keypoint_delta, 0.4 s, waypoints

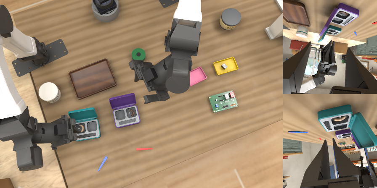R -206 875 91, 72 69 10, -15 2 99, 13. L 5 810 220, -70 65 -30, 39 0 -92, 75. Camera 1817, 0 97 25, 100 0 0

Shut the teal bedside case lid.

R493461557511483475507499472 L500500500500500500500500500
